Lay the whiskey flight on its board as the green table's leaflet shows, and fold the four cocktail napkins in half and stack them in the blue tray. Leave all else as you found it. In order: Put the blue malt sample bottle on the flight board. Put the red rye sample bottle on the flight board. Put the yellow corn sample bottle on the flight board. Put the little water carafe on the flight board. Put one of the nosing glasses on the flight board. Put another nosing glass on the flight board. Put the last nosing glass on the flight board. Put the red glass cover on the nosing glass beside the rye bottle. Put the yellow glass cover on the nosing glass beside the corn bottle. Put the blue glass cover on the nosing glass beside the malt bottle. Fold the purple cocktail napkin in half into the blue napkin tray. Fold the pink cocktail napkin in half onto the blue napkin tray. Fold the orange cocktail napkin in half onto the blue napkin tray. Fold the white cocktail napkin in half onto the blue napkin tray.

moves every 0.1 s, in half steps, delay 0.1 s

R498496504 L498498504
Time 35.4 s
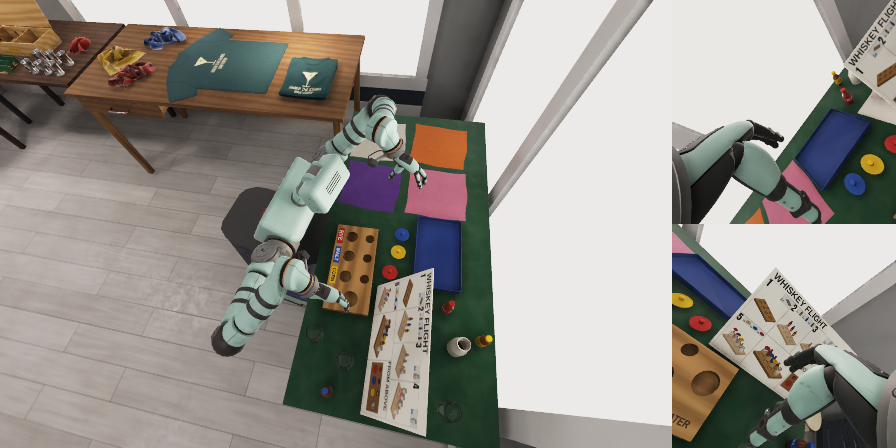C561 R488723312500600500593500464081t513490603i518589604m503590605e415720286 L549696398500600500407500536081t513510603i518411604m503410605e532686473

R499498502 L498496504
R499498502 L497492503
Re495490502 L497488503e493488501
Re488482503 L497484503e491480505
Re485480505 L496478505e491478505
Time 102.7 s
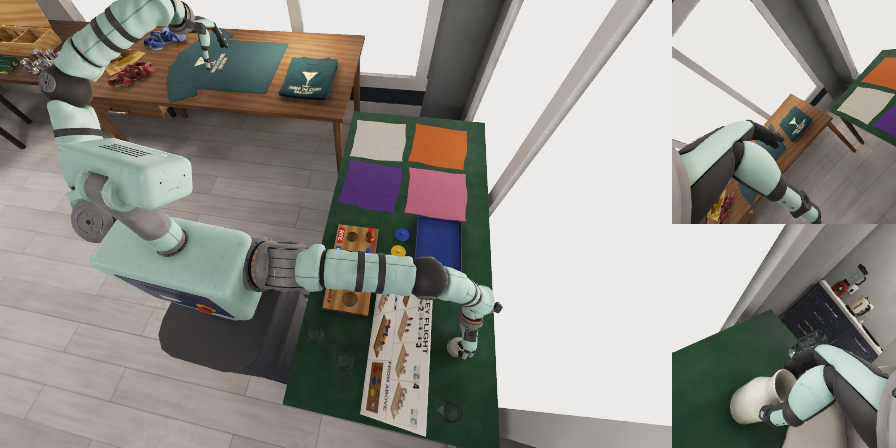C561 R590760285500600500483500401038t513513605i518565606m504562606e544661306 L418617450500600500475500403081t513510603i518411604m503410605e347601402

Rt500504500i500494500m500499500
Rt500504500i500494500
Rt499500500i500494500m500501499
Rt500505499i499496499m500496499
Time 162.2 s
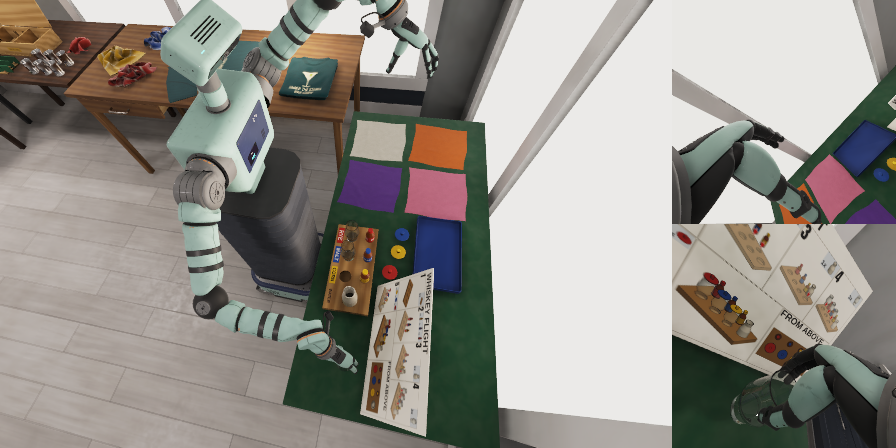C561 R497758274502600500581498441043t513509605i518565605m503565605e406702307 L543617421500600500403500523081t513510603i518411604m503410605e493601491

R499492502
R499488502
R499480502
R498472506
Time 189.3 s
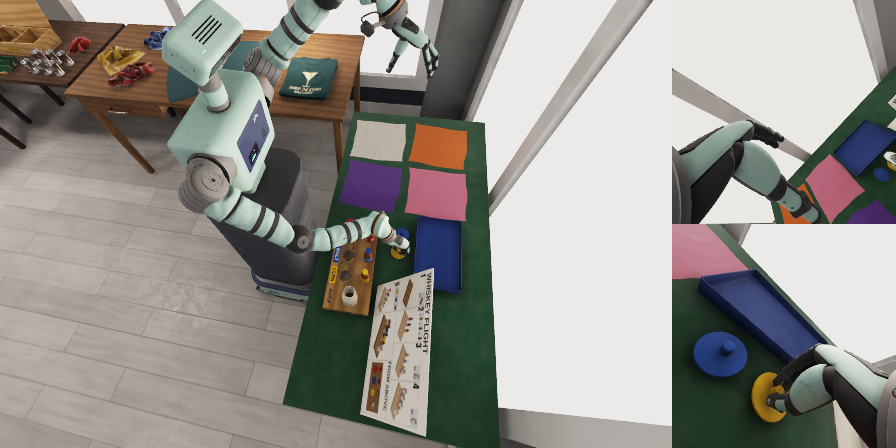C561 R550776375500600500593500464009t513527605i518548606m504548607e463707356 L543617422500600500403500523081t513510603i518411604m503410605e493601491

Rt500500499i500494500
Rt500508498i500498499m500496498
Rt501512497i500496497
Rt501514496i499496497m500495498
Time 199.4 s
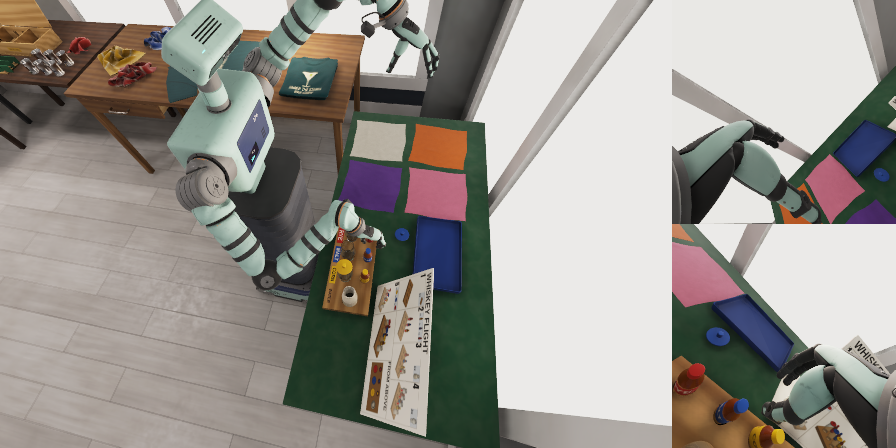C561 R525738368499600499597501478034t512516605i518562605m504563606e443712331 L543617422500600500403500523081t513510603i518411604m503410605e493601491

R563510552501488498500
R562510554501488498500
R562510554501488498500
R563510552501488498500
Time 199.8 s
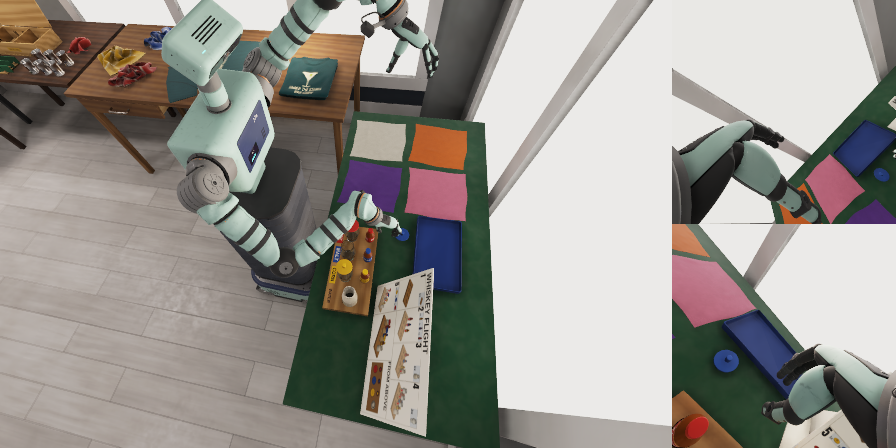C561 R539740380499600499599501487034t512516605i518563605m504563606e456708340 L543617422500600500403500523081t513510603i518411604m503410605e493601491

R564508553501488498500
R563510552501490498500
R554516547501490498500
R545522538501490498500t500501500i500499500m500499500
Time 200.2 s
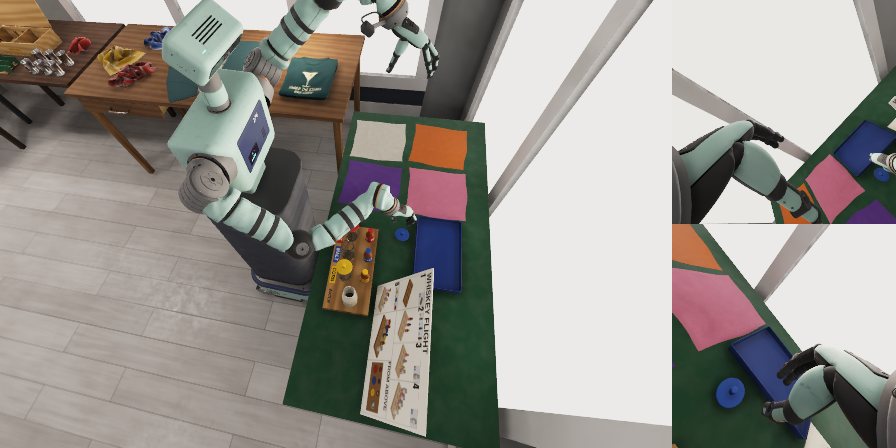C561 R552743390499600500600501494034t512516605i518563605m504563606e465703349 L543617422500600500403500523081t513510603i518411604m503410605e493601491

R525538523
R505552509
R497558501m500499500
R494560500t500501500i500499500
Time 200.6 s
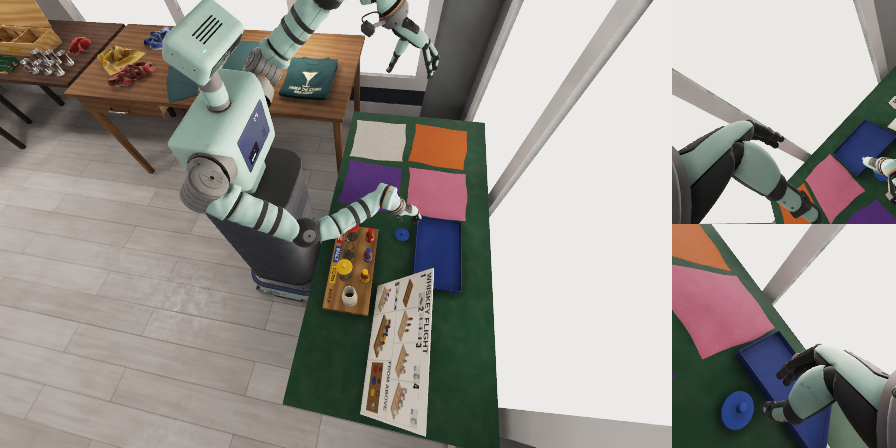C561 R557755395499600500600501497032t513517605i518562605m504562605e469701359 L543617422500600500403500523081t513510603i518411604m503410605e493601491

R494560498m500499500
R496556500
R496544500
R496532500
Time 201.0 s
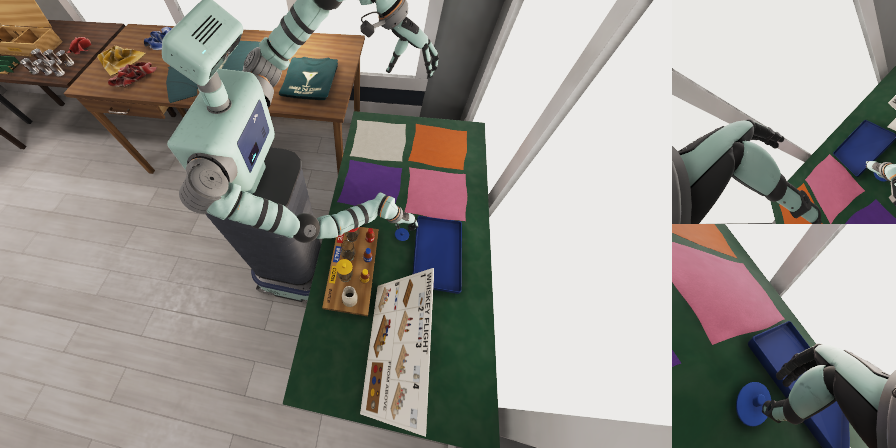C561 R556767394500600500600500497031t513518605i518561605m504561605e468702364 L543617422500600500403500523081t513510603i518411604m503410605e493601491

R496528498
R496526498
R496522498
R497518501
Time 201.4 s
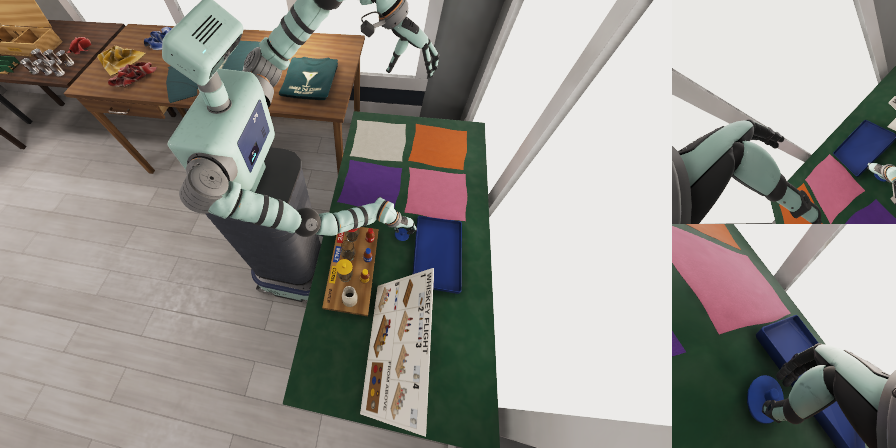C561 R556774394500600500600500497031t513518605i518561605m504561605e469701369 L543617422500600500403500523081t513510603i518411604m503410605e493601491

R498510499
R496504500
hold
hold
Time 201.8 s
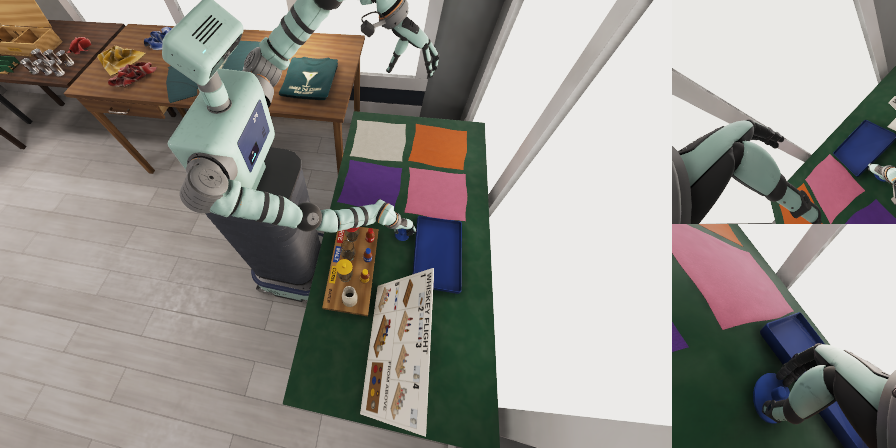C561 R556776394500600500600500497031t513518605i518561605m504561605e470701371 L543617422500600500403500523081t513510603i518411604m503410605e493601491

R496496498
hold
hold
hold
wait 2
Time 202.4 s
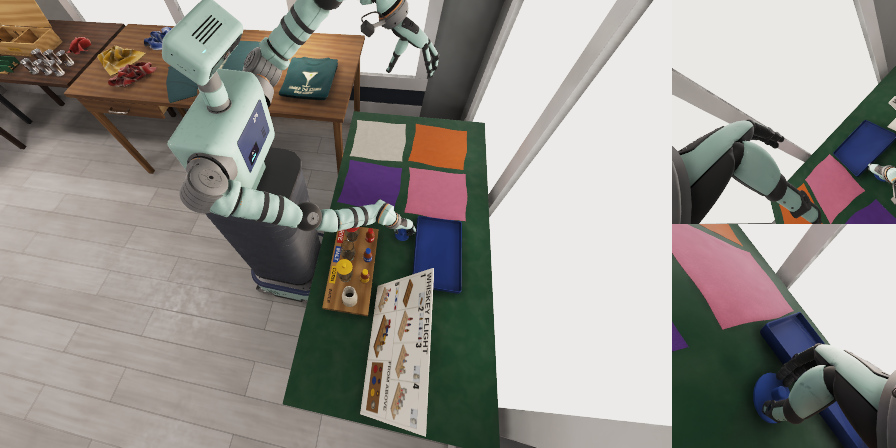C561 R556776394500600500600500497031t513518605i518561605m504561605e470700372 L543617422500600500403500523081t513510603i518411604m503410605e493601491

R494496498m499500500
hold
hold
hold
R495496496
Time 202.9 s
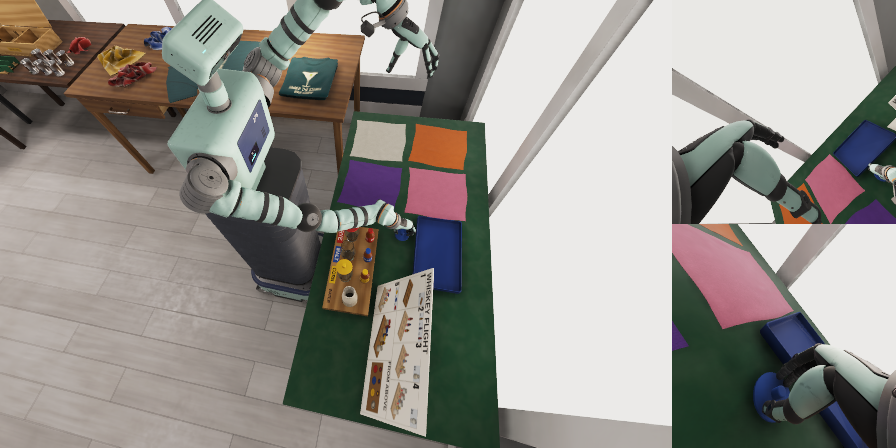C561 R556776394500600500600500497031t513518605i518561605m503561605e470701371 L543617422500600500403500523081t513510603i518411604m503410605e493601491

Rt500503500i500497500m501497500
Rt500505500i500495500m501495500
R496494498t500505500i500495500m500495500
Rt500505500i500495500m500495500
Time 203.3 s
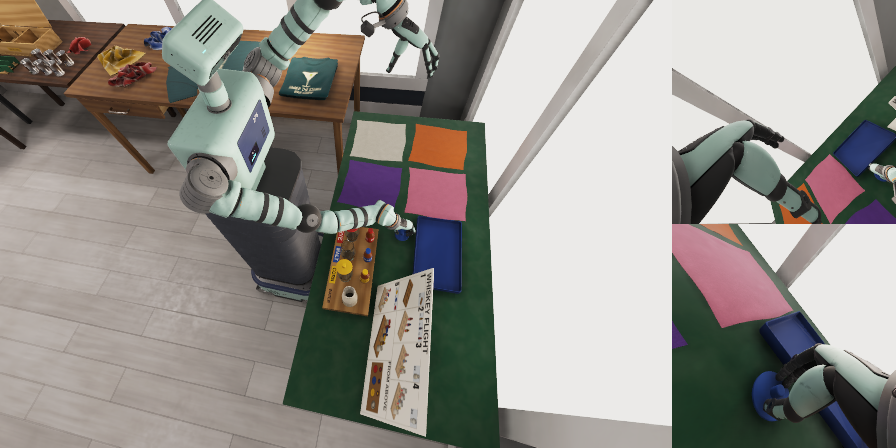C561 R556776394500600500600500497023t513522605i518557605m504557605e470701370 L543617422500600500403500523081t513510603i518411604m503410605e493601491

Rt500505500i500495500m500495500
Rt500504500i500495500m500495500
Rt500505500i500494500m500495500
Rt500505500i500494500m500495500
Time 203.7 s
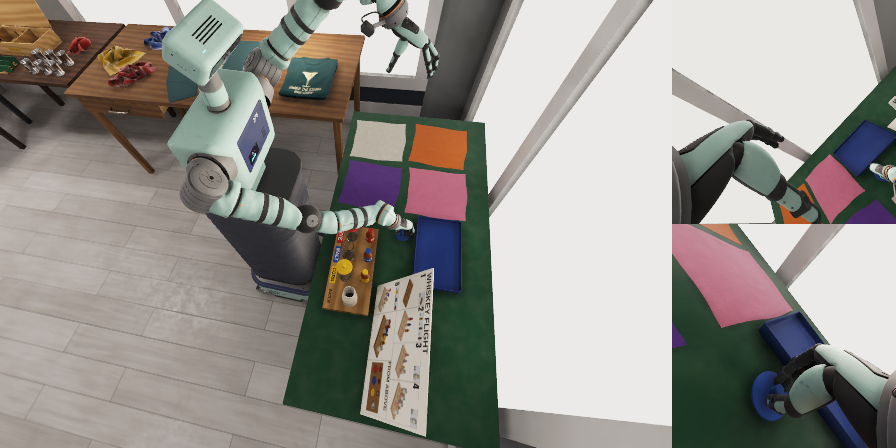C561 R556776394500600500600500497012t513526605i518551606m503551605e469701370 L543617422500600500403500523081t513510603i518411604m503410605e493601491

Rt500501500i500494500m500494500
Ri500499500m500494500
Rt500504499i500497499m500499499
Rt501510498i500495498m500500499
Rt501514496i499492497m500499498
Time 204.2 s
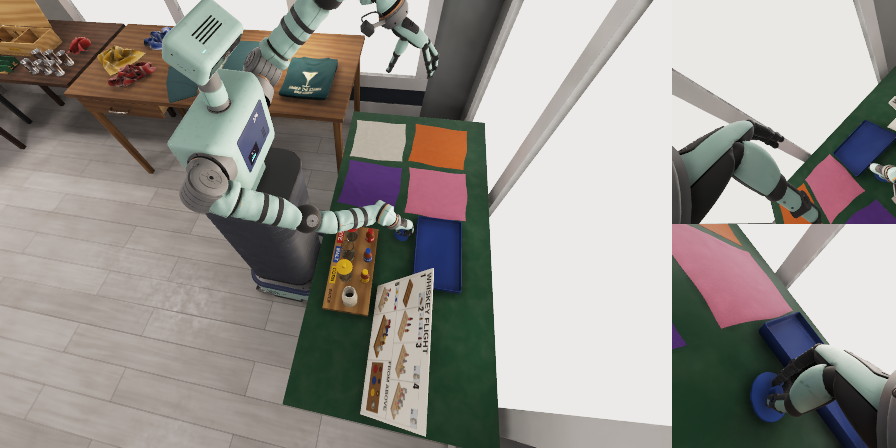C561 R556776394500600500600500497009t513526605i518548606m503547606e469701370 L543617422500600500403500523081t513510603i518411604m503410605e493601491

Rt501511497i499494498
hold
Rt501509497
Ri500493498
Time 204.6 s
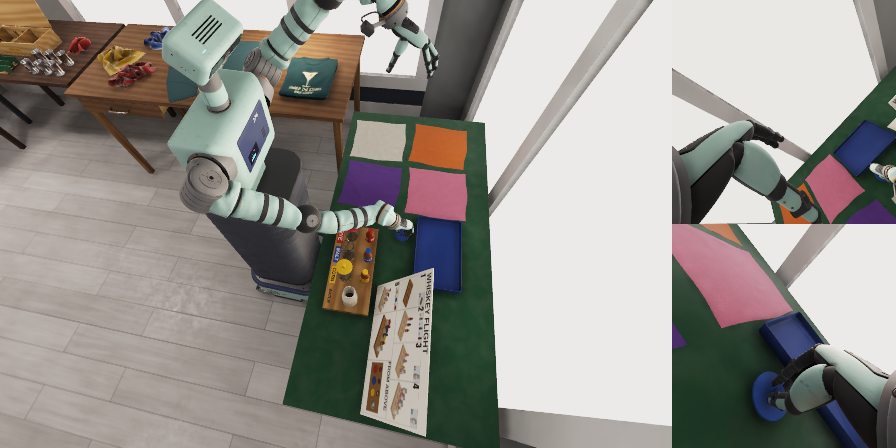C561 R556776394500600500600500497007t513528605i518548606m503548605e469701370 L543617422500600500403500523081t513510603i518411604m503410605e493601491

hold
hold
R496494498
R496490500
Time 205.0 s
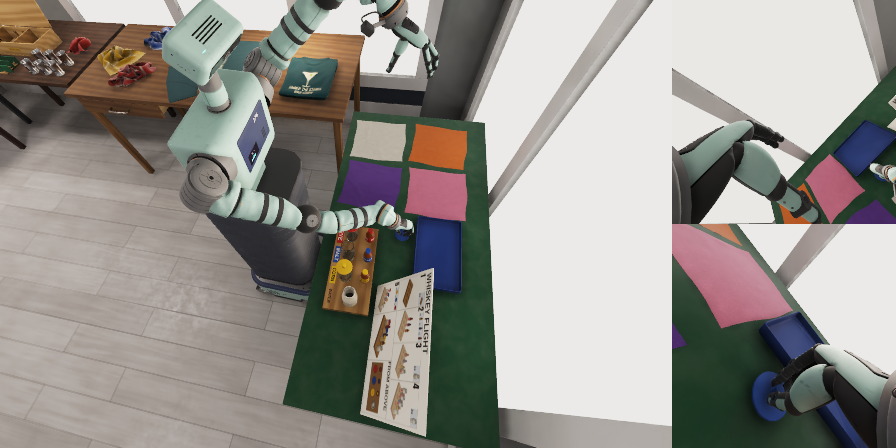C561 R556776394500600500600500497007t513528605i518548606m503548605e469701370 L543617422500600500403500523081t513510603i518411604m503410605e493601491

R496486500
R496480498
R496476498
R496476498
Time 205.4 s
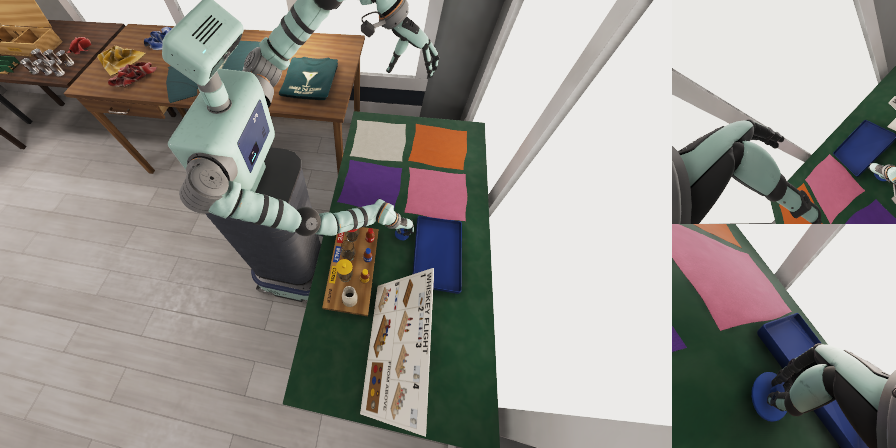C561 R556773394500600500600500497007t513528605i518548606m503548605e468702366 L543617422500600500403500523081t513510603i518411604m503410605e493601491

R496478500e502496486
R498480499
R498484499
R497488501
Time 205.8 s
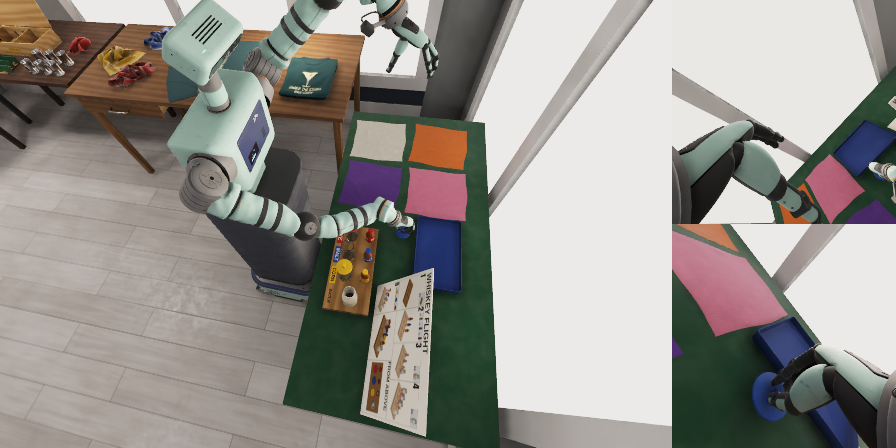C561 R556769394500600500600500497007t513528605i518548606m503548605e468702364 L543617422500600500403500523081t513510603i518411604m503410605e493601491

hold
hold
R496496498
hold
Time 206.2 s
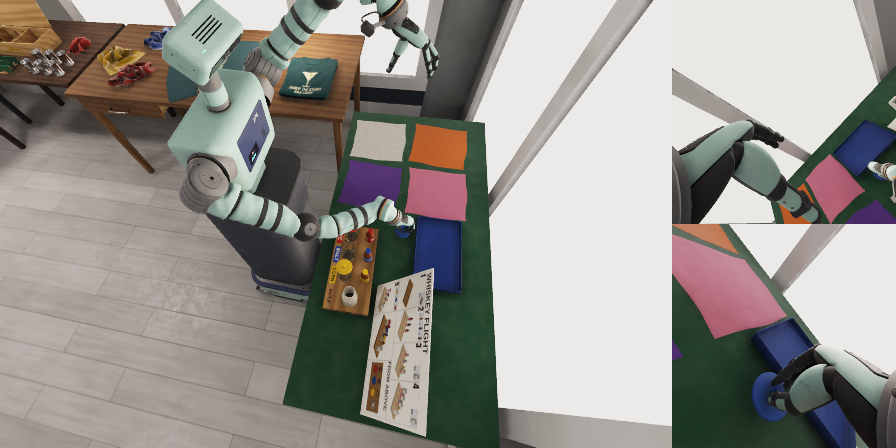C561 R556769394500600500600500497007t513528605i518548606m503548605e468702363 L543617422500600500403500523081t513510603i518411604m503410605e493601491

hold
R498490499
R498480499
R498466499
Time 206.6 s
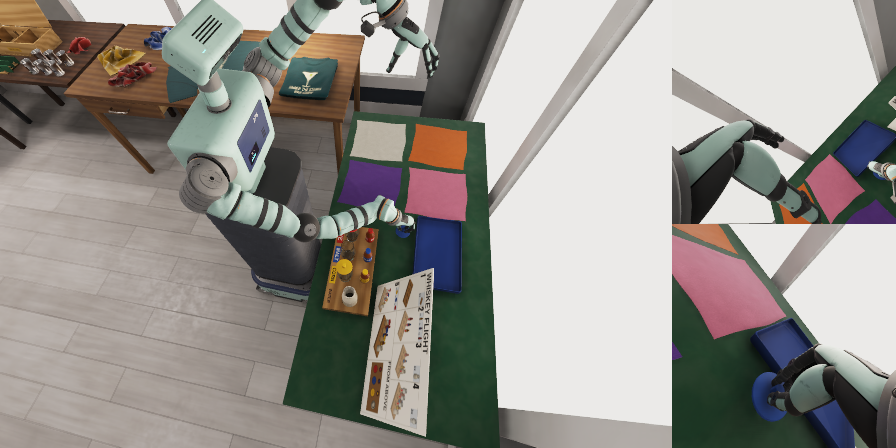C561 R556767393500600500600500497007t513528605i518548606m503548605e468702362 L543617422500600500403500523081t513510603i518411604m503410605e493601491

R498454499
R498444499
R497436501
R496430500
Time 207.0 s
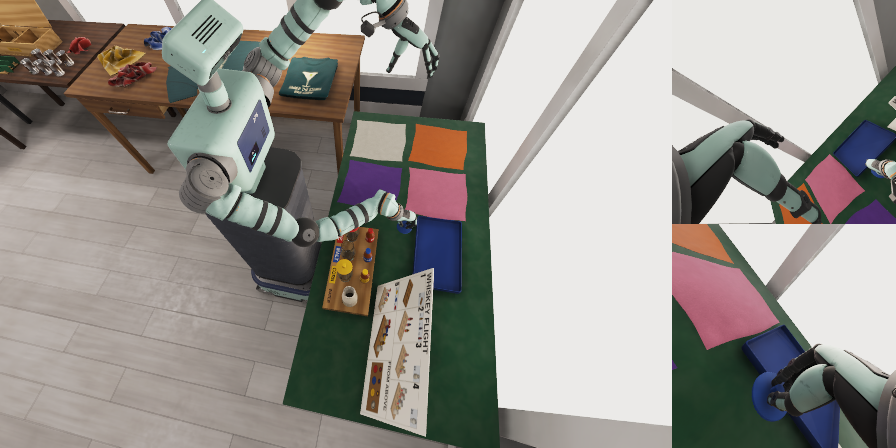C561 R556756394500600500600500497007t513528605i518548606m503548605e468702358 L543617422500600500403500523081t513510603i518411604m503410605e493601491

R491428501t502510497i499492497m501497499
R481436499t502511497i499491496e498494473
R471448492t502512496m500496499
R453466482500502500500
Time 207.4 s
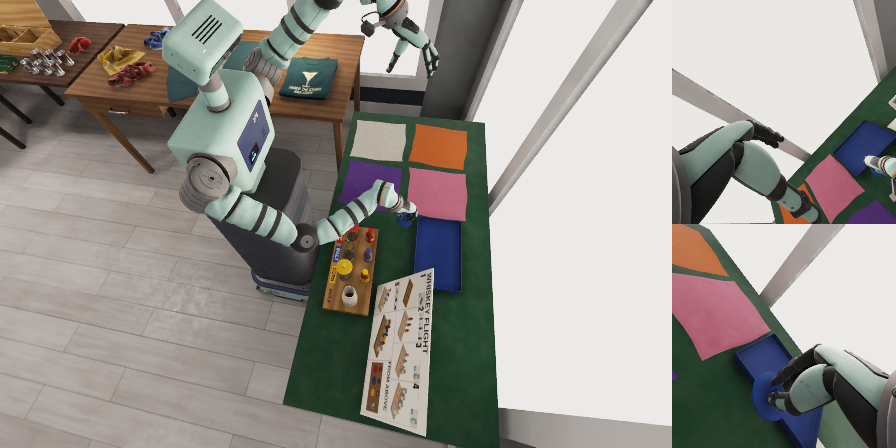C561 R552742393500600500600500497007t513528605i518547606m504547605e467701352 L543617422500600500403500523081t513510603i518411604m503410605e493601491

R437484475
R431492473501502498500
R432494471501504498500
R430494470500504500500i499494498m501494497
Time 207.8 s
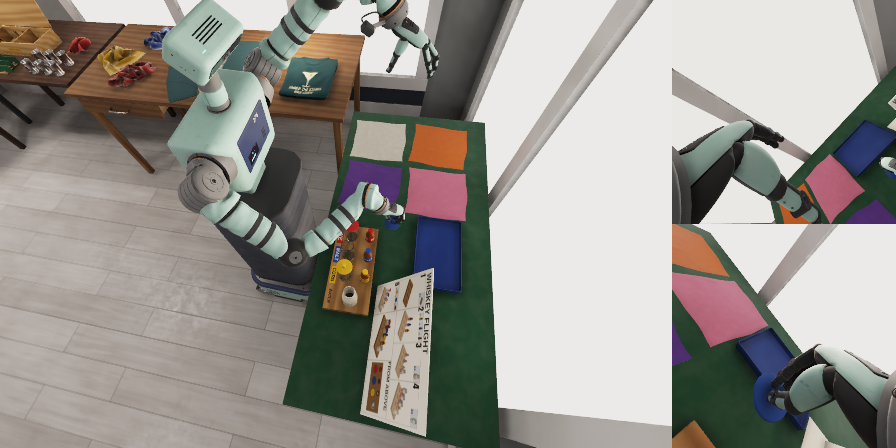C561 R539740387502600500600498495005t514530604i518545605m503548606e456709342 L543617422500600500403500523081t513510603i518411604m503410605e493601491

R429494472
R431494473499504502500
R432494471500504500500
R431494473500502500500e448512465
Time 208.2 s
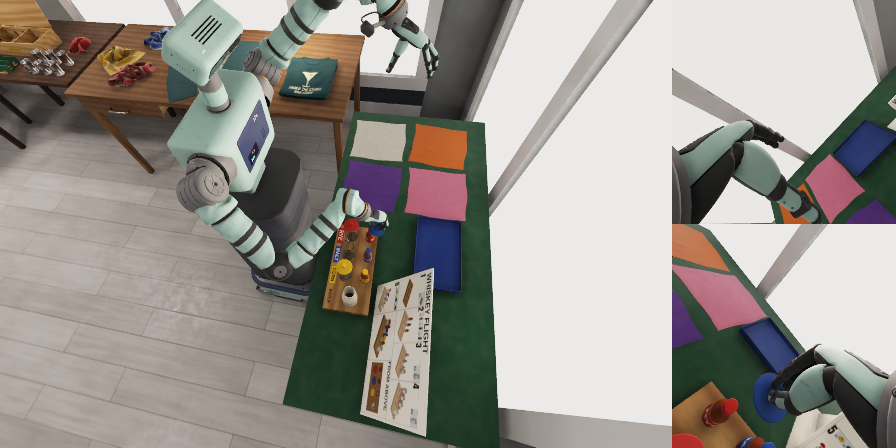C561 R524738380502600500600498493005t514530604i518545605m503548606e444714335 L543617422500600500403500523081t513510603i518411604m503410605e493601491

R429496472500504500500e448508465
R429496472
R431496473500502500500
R435496475500504500500t499511497i499495498
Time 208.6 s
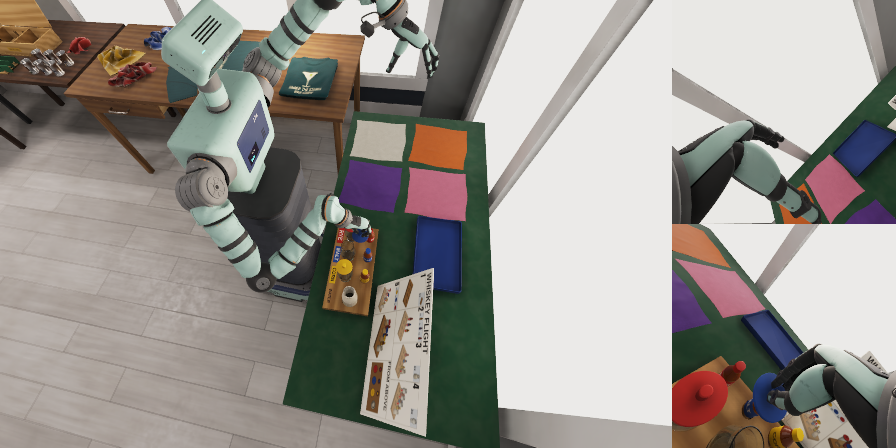C561 R509737374503600500600497491005t514530604i518545605m503548606e432715327 L543617421500600500403500523081t513510603i518411604m503410605e493601491

R440498477
R461506486
R482514492t500509497i500496499
R494512500t499507498i500497499
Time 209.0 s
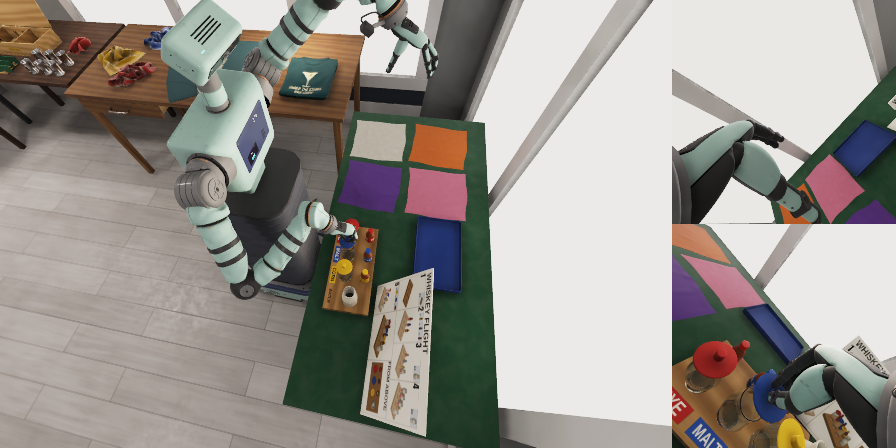C561 R500739370503600500599497489005t513529605i518545605m503548606e423716323 L543617421500600500403500523081t513510603i518411604m503410605e493601491

R499508502
hold
hold
hold
hold
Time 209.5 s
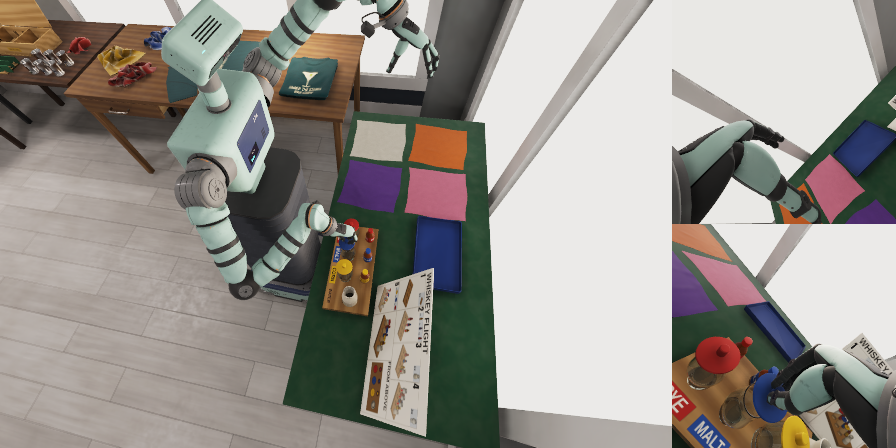C561 R500740370503600500599497489005t513529605i518545605m503548606e422716323 L543617421500600500403500523081t513510603i518411604m503410605e493601491

hold
R499498502
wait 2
R499500502
R498502504
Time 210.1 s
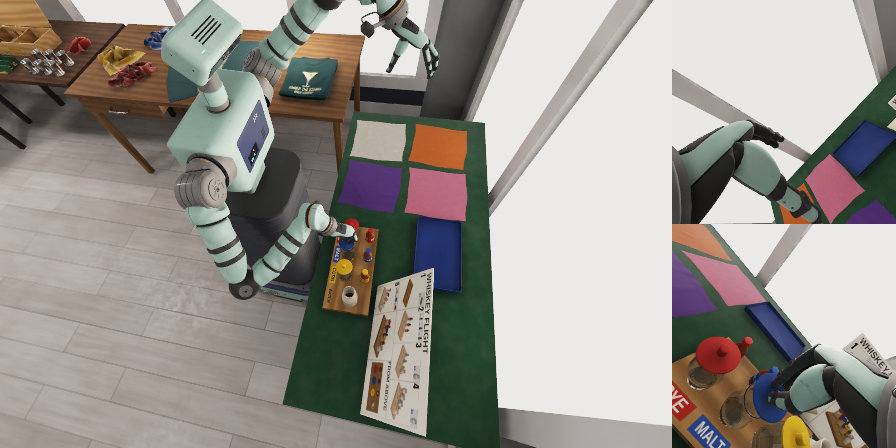C561 R500741370503600500599497489005t513529605i518545605m503548606e423716324 L543617421500600500403500523081t513510603i518411604m503410605e493601491

R498504504
R498506504
R500506504
R501506503
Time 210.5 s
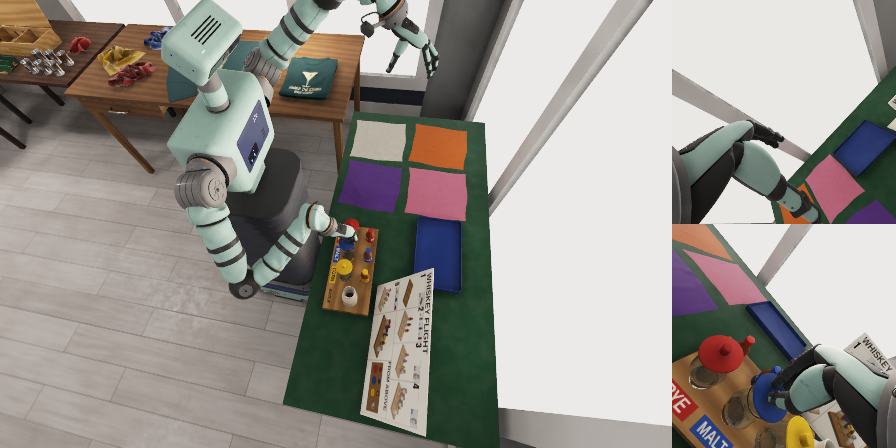C561 R500743371503600500599497489005t513529605i518545605m503548606e422717324 L543617421500600500403500523081t513510603i518411604m503410605e493601491

R499506502
R497508501
R497508501
R497508501
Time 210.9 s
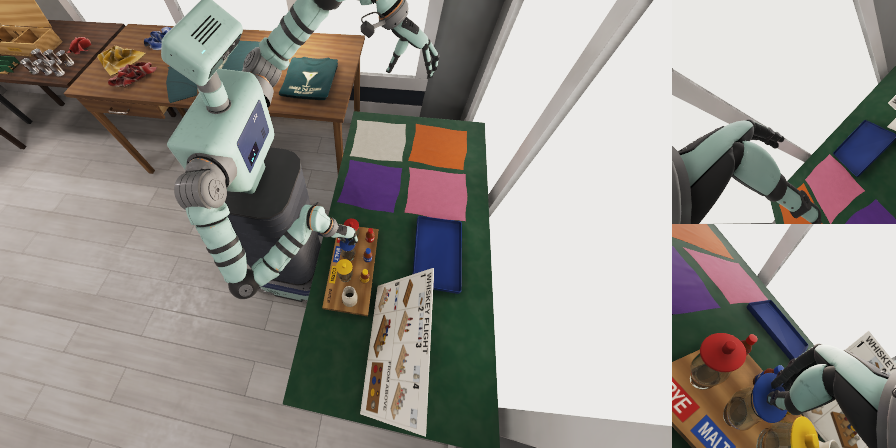C561 R501745371503600500599497489005t513529605i518545605m503548606e422717324 L543617421500600500403500523081t513510603i518411604m503410605e493601491

R497506501
R499506502
R499506502
hold
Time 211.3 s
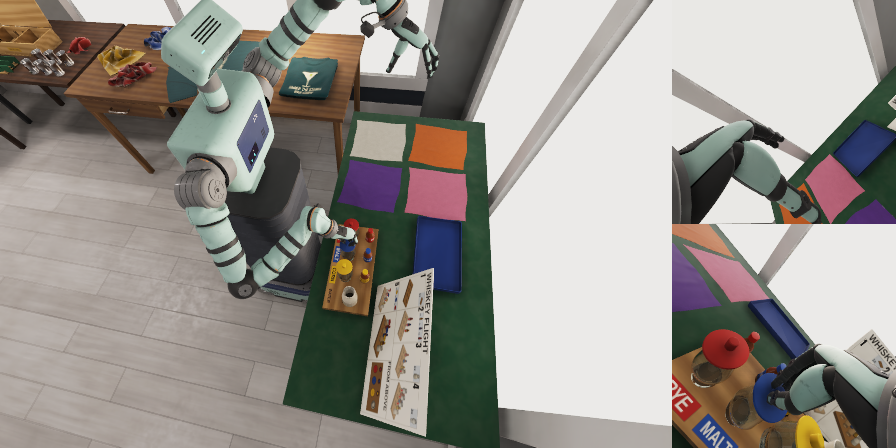C561 R501747371503600500599497489005t513529605i518545605m503548606e421717324 L543617421500600500403500523081t513510603i518411604m503410605e493601491

R497500501
hold
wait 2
R499498502
R499500502
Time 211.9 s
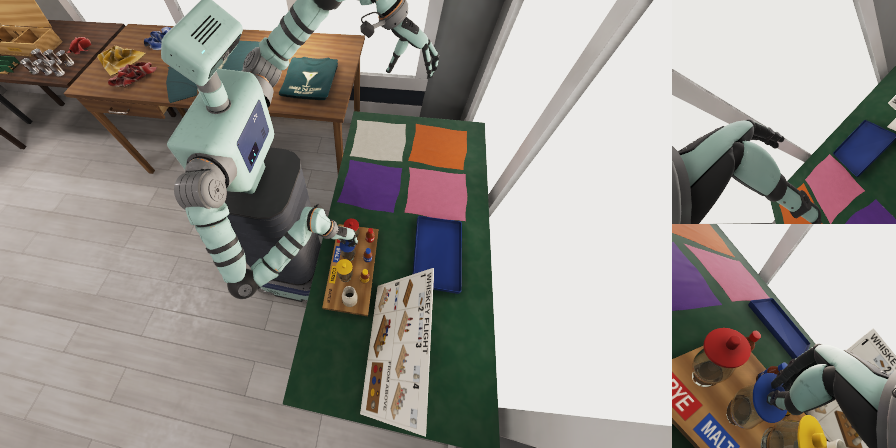C561 R500748371503600500599497489005t513529605i518545605m503548606e421717324 L543617421500600500403500523081t513510603i518411604m503410605e493601491

Ri499498499
hold
hold
Rt499504499i500499500m500497499
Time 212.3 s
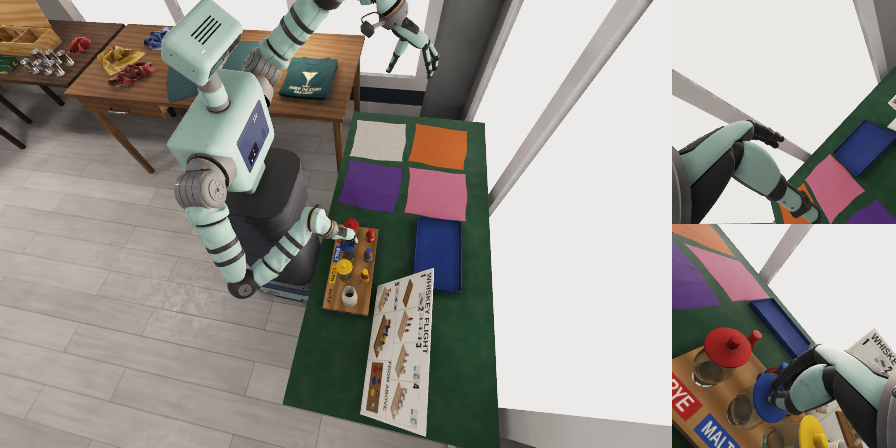C561 R501748371503600500599497489006t513529605i517546605m503548606e421717325 L543617421500600500403500523081t513510603i518411604m503410605e493601491

Rt501500500m500499500
Rt500499500i500501500m500501500
Rt500498500i500501500m500502500
Rt500498500i500503500m500503500
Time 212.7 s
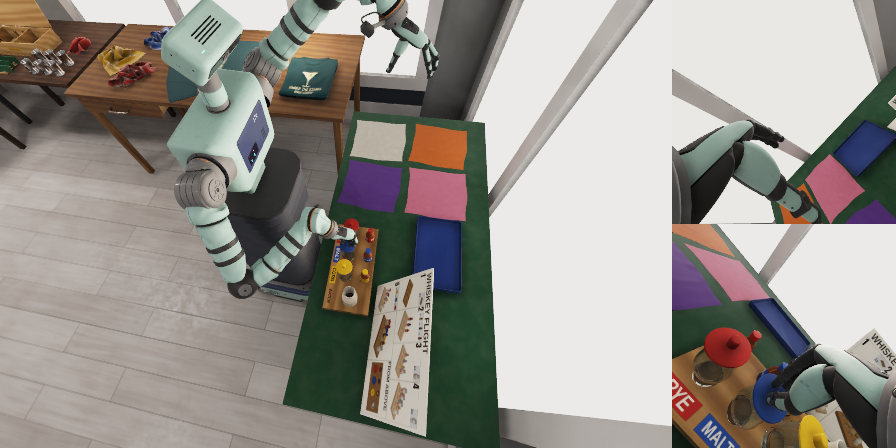C561 R501748371503600500599497489009t513527605i518547605m503550606e421717325 L543617421500600500403500523081t513510603i518411604m503410605e493601491

Rt500497500i500503500m500503500
Rt500493500i500510500m500508499
Rt500492499i500512500m500509499
hold
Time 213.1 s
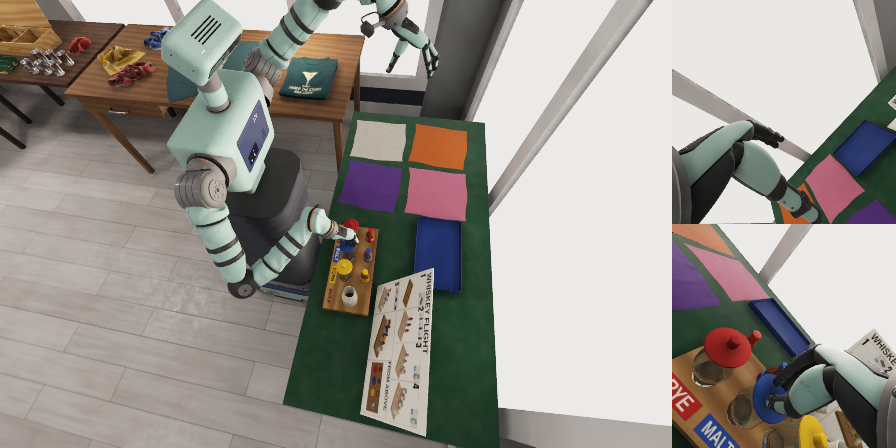C561 R501748371503600500599497489022t513521605i518555605m503557606e421717325 L543617421500600500403500523081t513510603i518411604m503410605e493601491

hold
hold
Ri500501500
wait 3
R497494501
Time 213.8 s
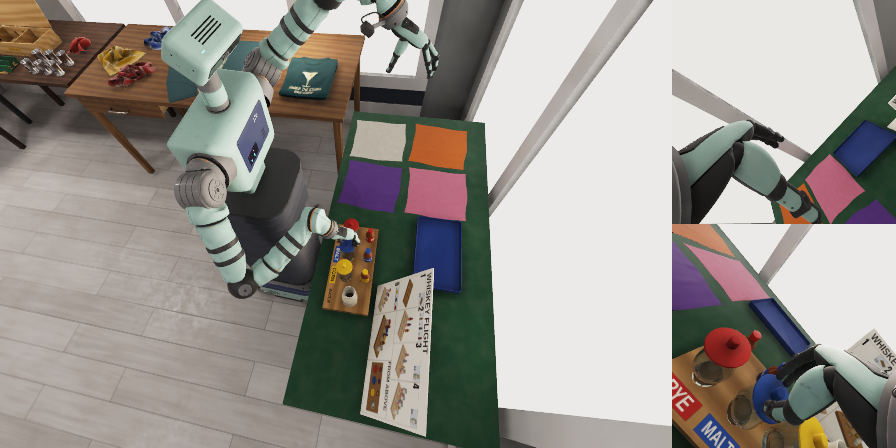C561 R501748371503600500599497489030t513518604i518561605m503561605e421717325 L543617421500600500403500523081t513510603i518411604m503410605e493601491

R497488501
R498478499
R499470502t500499501i500501500m501501500
R501462503
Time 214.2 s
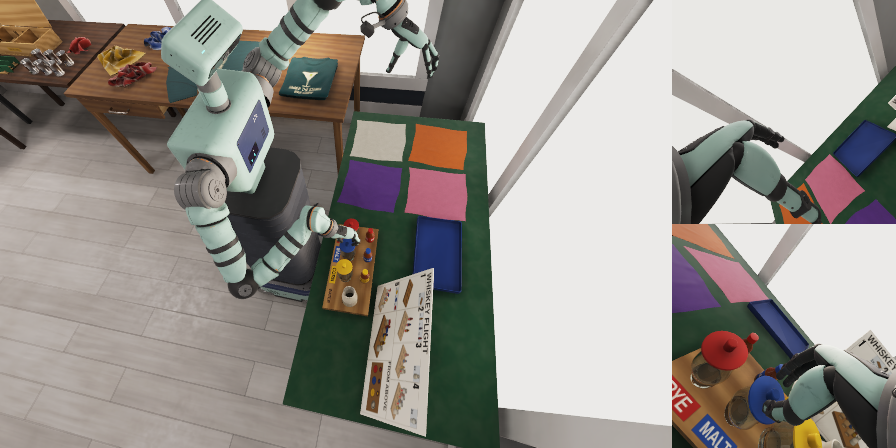C561 R501744371503600500599497489031t513518604i518561605m503561605e422717325 L543617421500600500403500523081t513510603i518411604m503410605e493601491

R506456502t500497500i500503500m500503500e522492499
R512450503t500495500i500505500m500505500e533490499
R516446503t500498500i500502500m500502500
R518450503t500494500i500506500m500506500
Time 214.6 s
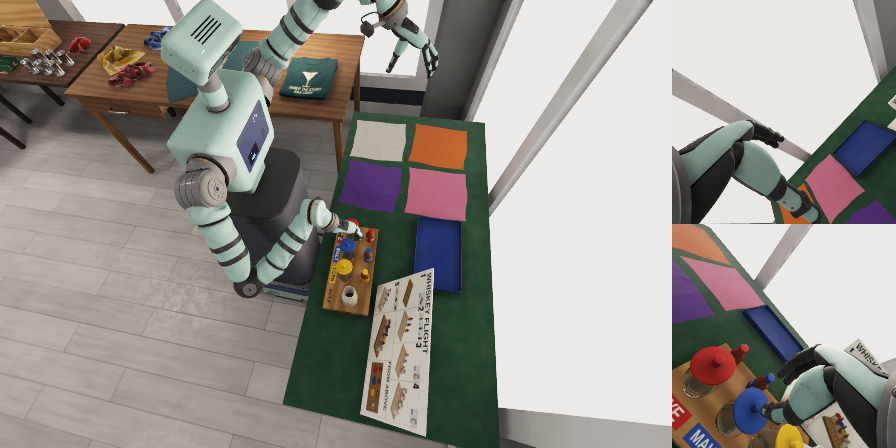C561 R503734371503600500599497489039t513514605i518565605m503565605e428715325 L543617421500600500403500523081t513510603i518411604m503410605e493601491

R516456504t500498500i500502500m500502500
R511468505t500495500i500505500m500505500
R506480502
R502488501
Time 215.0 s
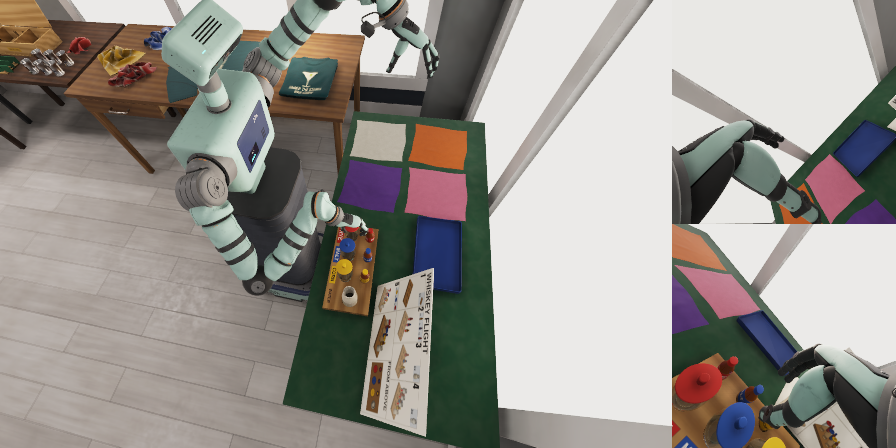C561 R506727372503600500599497489047t513510605i518569605m503569605e434714326 L543617422500600500403500523081t513510603i518411604m503410605e493601491

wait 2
R497498501
hold
B495504500
B486511501
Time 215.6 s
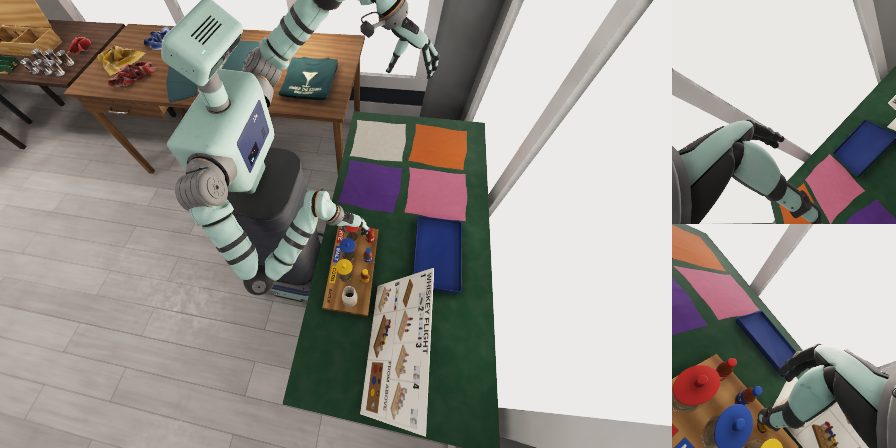C561 R506727372503600500599497489049t513509605i518570605m503570605e433714327 L543617421500600500403500523081t513510603i518411604m503410605e492601492

B477519502
B469527503
B461533504
B456536504
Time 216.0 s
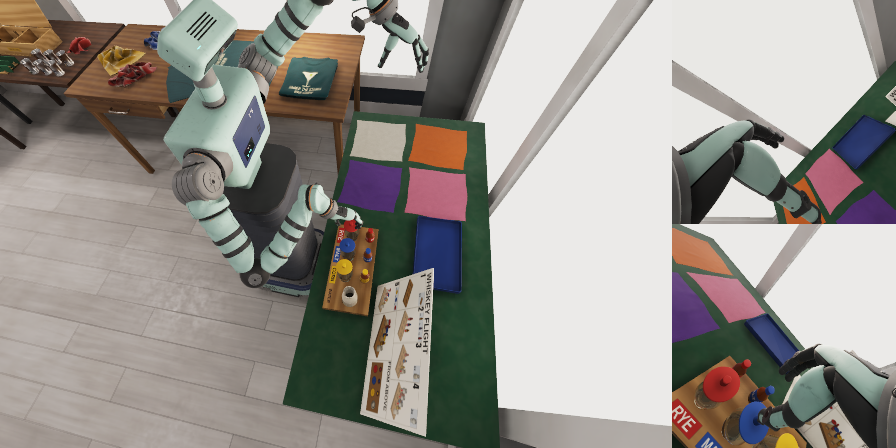C561 R498727384503600500599497490049t513509605i518570605m503570605e424714341 L534617433500600500402500522081t513510603i518411604m503410605e481601507

B453539505
B451540505
B453539504
B456537504
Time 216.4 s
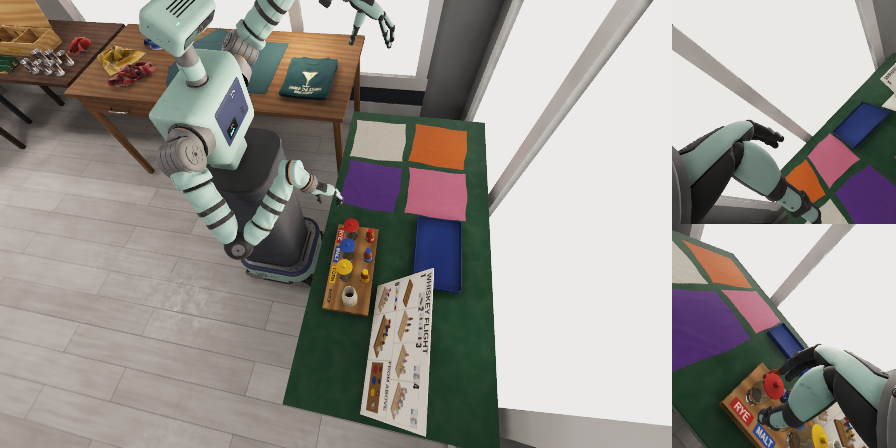C561 R481727408503600500600497491049t513509605i518570605m503570605e408714363 L517617458500600500402500521081t513510603i518411604m503410605e464601529

B460533504
B466528503
B474521502
B484513502
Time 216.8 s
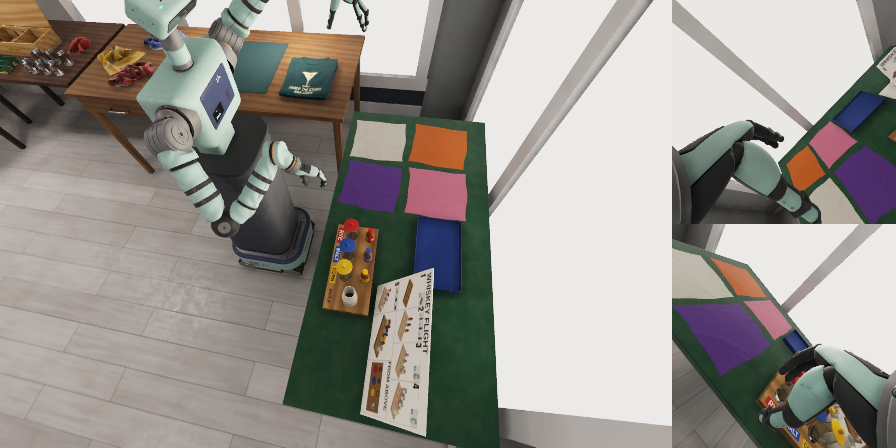C561 R468726426503600500600497492049t513509605i518570605m503570605e397714378 L503617478500600499402500520081t513510603i518411604m503410605e451601545

B493506501
hold
hold
hold
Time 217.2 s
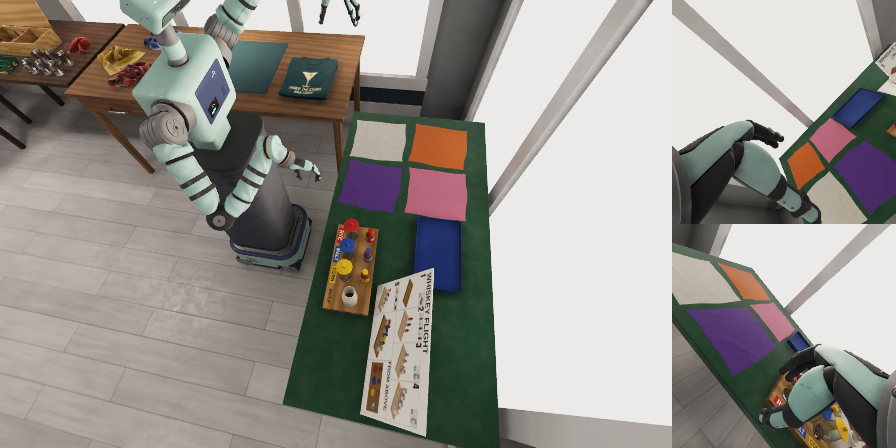C561 R466727428503600500600497493049t513509605i518570605m503570605e395714380 L501617479500600500402500519081t513510603i518411604m503410605e449601547

hold
hold
hold
hold
